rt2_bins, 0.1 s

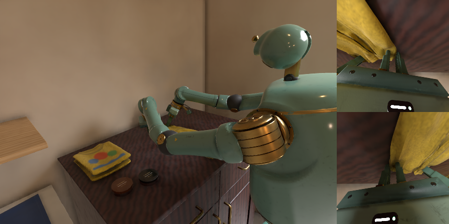R 710 -44 18, 34 29 -89, -57 82 5, 16. L 708 86 18, 34 -29 -89, 57 82 -5, 15. Base. Camera -73 672 487, 69 -64 -35, -70 -72 -6

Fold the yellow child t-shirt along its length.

0 128 128 128 128 128 128 226 128 128 128 128 128 128 226 128 128 128
